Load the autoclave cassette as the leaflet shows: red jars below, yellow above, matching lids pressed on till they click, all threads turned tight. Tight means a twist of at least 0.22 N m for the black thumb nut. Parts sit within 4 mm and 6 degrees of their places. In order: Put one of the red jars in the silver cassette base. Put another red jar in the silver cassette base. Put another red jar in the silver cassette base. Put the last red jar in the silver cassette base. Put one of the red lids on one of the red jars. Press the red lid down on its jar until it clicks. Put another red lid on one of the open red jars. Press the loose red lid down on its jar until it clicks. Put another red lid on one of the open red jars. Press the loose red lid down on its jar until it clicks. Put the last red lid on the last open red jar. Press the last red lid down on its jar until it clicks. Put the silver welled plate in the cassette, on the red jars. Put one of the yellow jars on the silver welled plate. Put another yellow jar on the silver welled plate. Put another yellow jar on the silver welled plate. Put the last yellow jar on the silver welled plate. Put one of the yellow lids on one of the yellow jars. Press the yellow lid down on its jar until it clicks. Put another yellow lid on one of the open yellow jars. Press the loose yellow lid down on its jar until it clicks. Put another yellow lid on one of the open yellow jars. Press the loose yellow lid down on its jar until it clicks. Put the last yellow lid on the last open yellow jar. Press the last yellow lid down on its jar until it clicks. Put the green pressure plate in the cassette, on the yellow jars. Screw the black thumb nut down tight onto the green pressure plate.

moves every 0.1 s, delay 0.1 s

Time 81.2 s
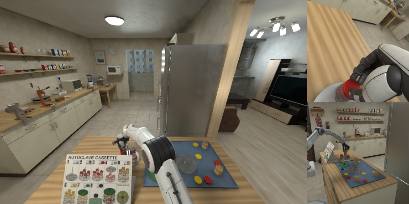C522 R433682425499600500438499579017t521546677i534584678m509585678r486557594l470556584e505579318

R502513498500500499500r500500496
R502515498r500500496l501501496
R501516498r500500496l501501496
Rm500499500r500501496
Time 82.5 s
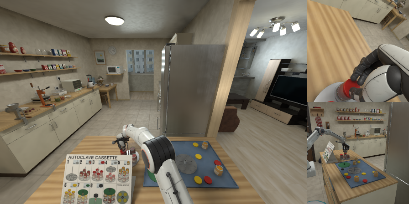C522 R433680424500600499438501579016t521548676i533585678m509586677r486559588l469557580e506578318

R502443498t500488500i500512500m500511500r500500503l500500502
R508446498t500484500i500515500m500515500r500500503
R517450498500501500500t500486500i500513500m500514500r500499502
R532460497499502500500r500499502l501499501
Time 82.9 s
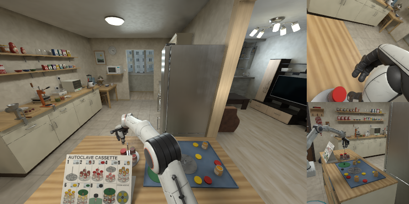C522 R434656424500600501438499579043t521535676i533599678m509598678r486558592l469556583e509571313

R544472495499503500500l501499501
R551487494499503500500
R553497494500503500500
R555505494499504499500
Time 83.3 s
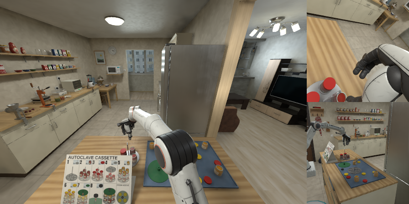C522 R451644423499600501441499581059t521526676i533606678m509607678r486557594l470555584e518562306

R554508494499504499500
R553510494499504499500
R554511494499504499500
R554511494500503500500
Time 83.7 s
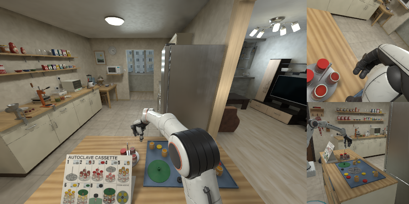C522 R474647420499600501446499584059t521526676i533606678m509607678r486557594l470555585e526557300

R553510495500503500500
R553510494499504499500
R554511494499504499500
R553511495500503499500
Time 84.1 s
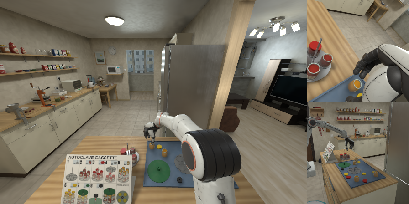C522 R497652418499600501451499587059t521526676i533606678m509607678r486557594l470555585e534554296

R553510495500503499500
R553510494499504499500
R553510494499504499500
R552510494500503499500
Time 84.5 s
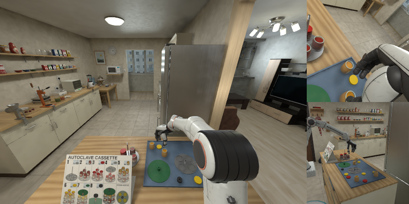C522 R520657416499600501456499590059t521526676i533606678m509607678r486557594l470555585e540553294

R552511494500503499500
R553511494500504499500
R552510494500504499500
R552510494500504499500
